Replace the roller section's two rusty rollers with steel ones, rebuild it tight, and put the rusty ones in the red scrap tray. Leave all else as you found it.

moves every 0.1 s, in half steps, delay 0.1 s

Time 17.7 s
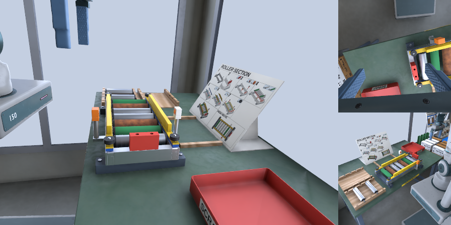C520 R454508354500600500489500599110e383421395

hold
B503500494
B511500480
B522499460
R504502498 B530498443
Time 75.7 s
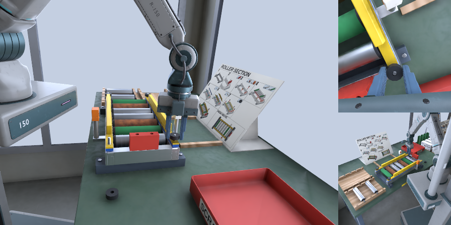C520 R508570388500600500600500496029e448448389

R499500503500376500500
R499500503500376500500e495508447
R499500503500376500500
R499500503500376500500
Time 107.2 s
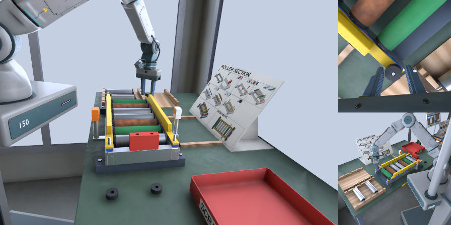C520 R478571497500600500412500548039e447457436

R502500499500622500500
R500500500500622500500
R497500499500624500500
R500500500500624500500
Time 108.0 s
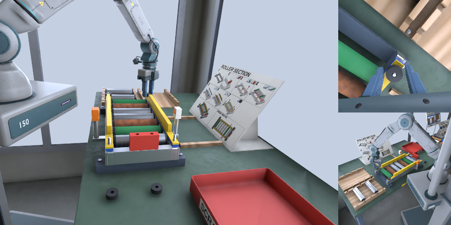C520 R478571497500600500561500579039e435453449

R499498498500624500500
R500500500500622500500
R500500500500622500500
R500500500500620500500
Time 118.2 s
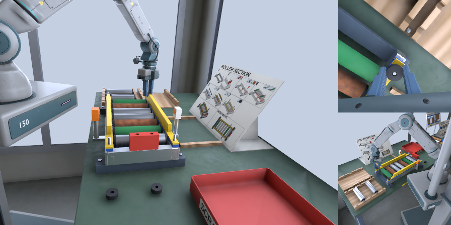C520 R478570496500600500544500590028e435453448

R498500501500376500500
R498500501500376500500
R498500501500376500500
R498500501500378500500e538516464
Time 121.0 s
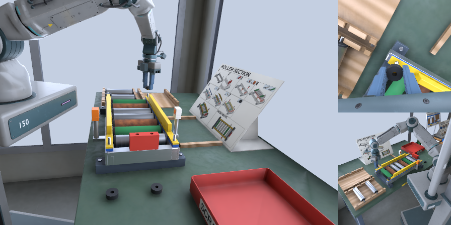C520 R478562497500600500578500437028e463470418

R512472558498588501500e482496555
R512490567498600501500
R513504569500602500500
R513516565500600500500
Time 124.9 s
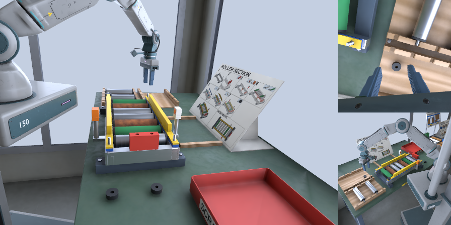C520 R476562521500600500440500580046e442462451

R439468447500606500500e443426474
R439476445501606502500
R438482443501608502500
R436488444499608503500
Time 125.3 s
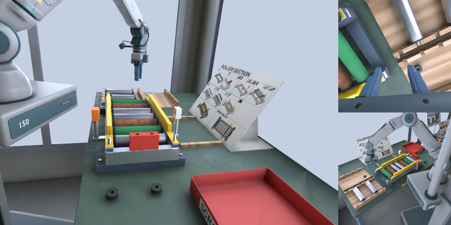C520 R462554509500600501520499598046e430447446

R436492444498606501500
R435496442498606501500
R435498442500606500500
R435502442500606500500
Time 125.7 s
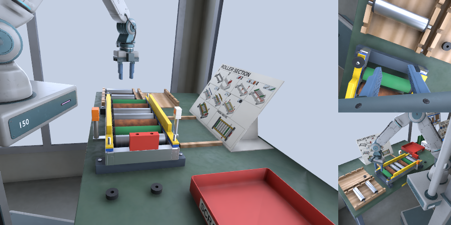C520 R449553498500600500581500558046e416437443

R438508443501606502500
R442524448499602503500
R450552455498588501500
R463570469498566501500
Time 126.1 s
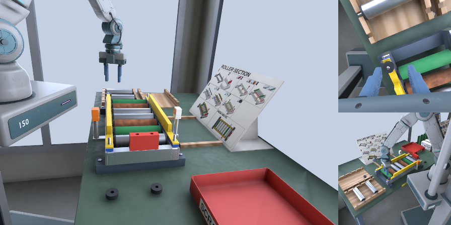C520 R437556487500600500599500490046e405431441

R481570483500536500500e500526547
R495554494500514500500e501526544
R499538498e500522533
R500524500e503514521
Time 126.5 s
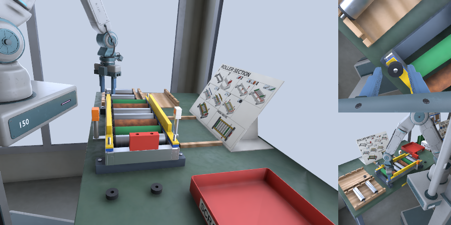C520 R433569484500600500594500467046e404435449

hold
R500502500
hold
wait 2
R501502497500500500460
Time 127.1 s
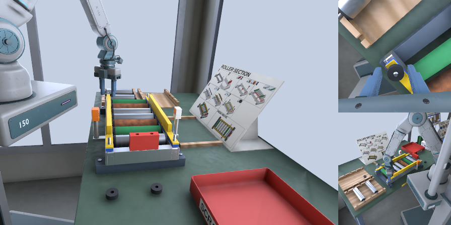C520 R433571484500600500594500467046e404437451

R501502497500500500460
R500502500500500500460
R498500501500500500490
R498500501500492500490
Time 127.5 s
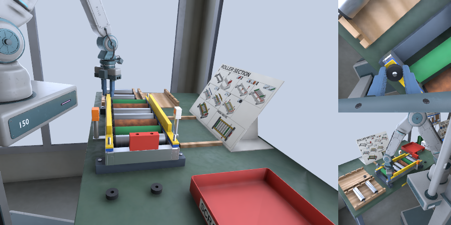C520 R433571484500600500594500467028e404437451

R498500501500452500490
R498500501500408500500
R498500501500382500500
R496500502500376500500
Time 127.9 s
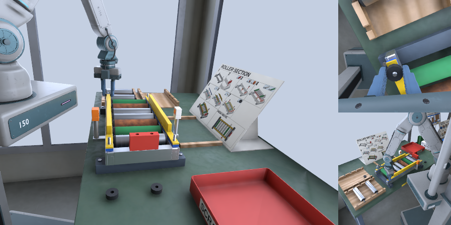C520 R433571484500600500600500507028e407437450

R496500502500374500500
R496500502500374500500
R496500502500376500500
R496500502500376500500
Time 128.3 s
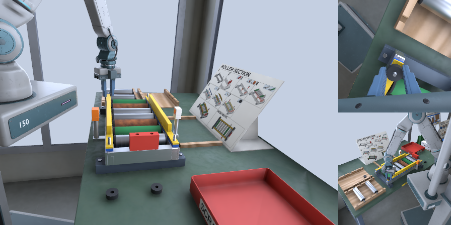C520 R434571484500600500559500581028e413437446

R496500502502374499500
R495500503503374501500e544508470
R495500503501376502500
R495500503501376502500
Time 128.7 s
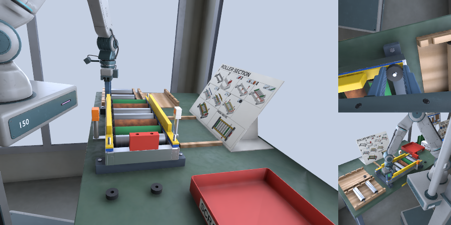C520 R434571483500600500476500597028e420437441

R495500503503376501500
R495500503503374501500
R495498503503374501500
R495498503503376501500
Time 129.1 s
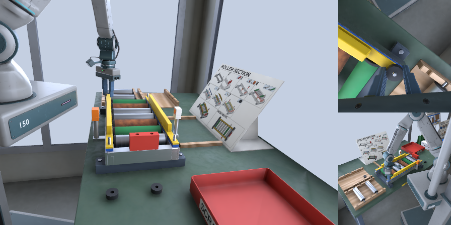C520 R434571483500600500410501544028e428440436

R495498503503376501500e548522471
R493498503502376499500
R493498503503374501500
R493498503503374501500
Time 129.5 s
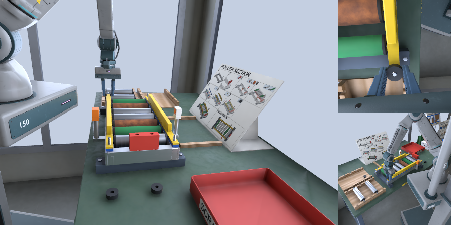C520 R434571483501600500408500461028e437443430

R493498503503374501500
R493498503502376499500
R493498503502376499500e546536471
R495498503503376501500
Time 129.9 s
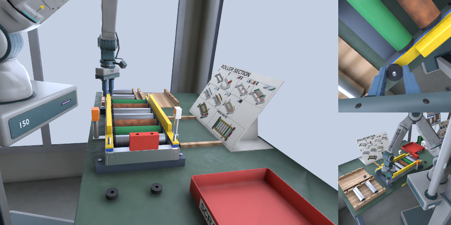C520 R434571484501600500470500404028e445449425

R496498502501376502500
R497498504501374502500
R497498504502374499500
R495498504503374501500
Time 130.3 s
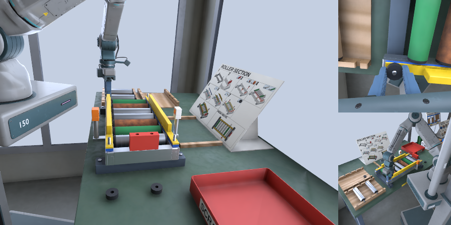C520 R434571483500600499544499410027e453456420

R496498506503376501500
R496498506503378501500e529540482
R494498507503390501500
R494498507503408501515
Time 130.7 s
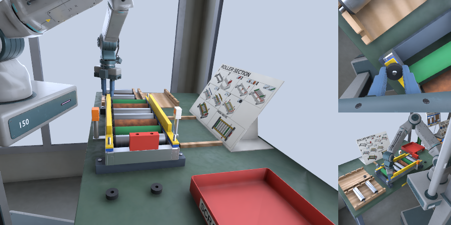C520 R434571483500600499599499485027e459463416

R494498507503444501512
R494498505503476501500
hold
hold
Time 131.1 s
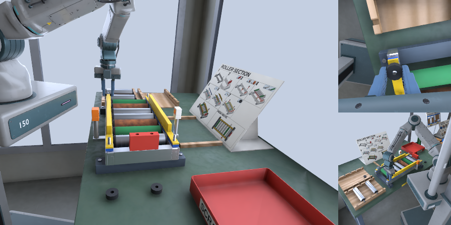C520 R434571483501600499598500518027e461466414

R492498506
hold
hold
R502500499
hold
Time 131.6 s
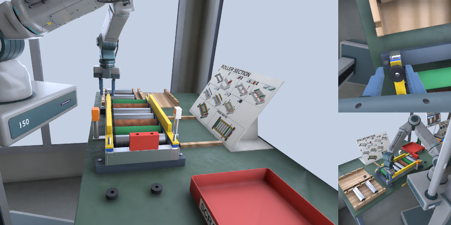C520 R433571484500600500598500519039e461466415

hold
hold
R502500499
R504500498500508500500
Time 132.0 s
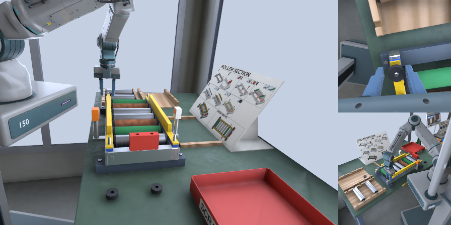C520 R433571484500600500598500519039e461466414

R502500499500548500500e496492502
R500500500498592501500
R498500501498618501500
R500500500498624501500
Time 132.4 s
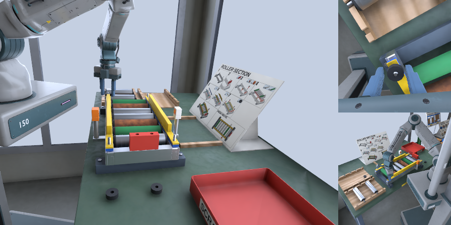C520 R434571484500600500597500477039e460465415

R500498500500624500500e471464514
R500498500500624500500
R500500500499624503500
R500500500499624503500
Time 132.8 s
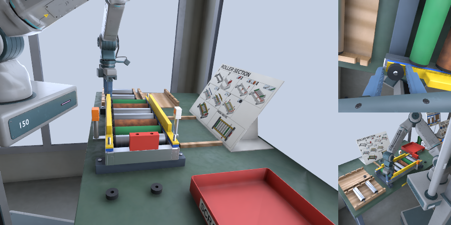C520 R434571484500600500545500411039e454457419

R502500499498624501500
R499498498498624501500e463466524
R500498500498624501500
R500500500498624501500
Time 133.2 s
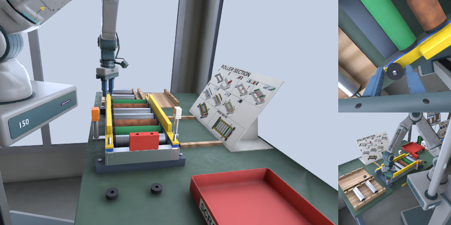C520 R433571484500600500461500408039e447450423

R500500500498622501500
R500500500498622501500
R501500497498624501500e460478523
R500500500498624501500
